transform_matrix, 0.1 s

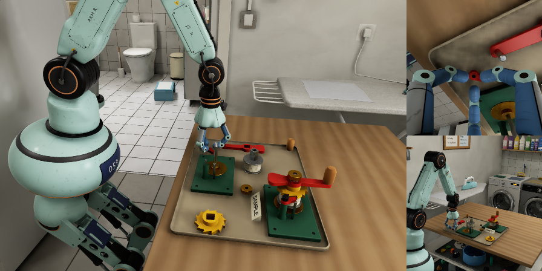R 367 28 16, 0 0 -100, 59 -80 1, 22, tips 0 -19 133, 17 9 132, -16 9 133. Base. Camera 437 -735 479, -10 87 -48, 99 13 2
matrix: 0.804 0.595 0.004 0.367 0.595 -0.804 -0.004 0.028 0.001 0.005 -1.000 0.016; gripper: 0.022; thumb: 0.000 -0.019 0.133; index: 0.017 0.009 0.132; middle: -0.016 0.009 0.133
base: 0.000 0.000 0.000

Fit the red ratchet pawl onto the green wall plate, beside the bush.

matrix: 0.804 0.594 0.007 0.367 0.594 -0.804 -0.003 0.028 0.003 0.007 -1.000 0.010; gripper: 0.013; thumb: 0.000 -0.014 0.133; index: 0.013 0.007 0.132; middle: -0.012 0.006 0.133
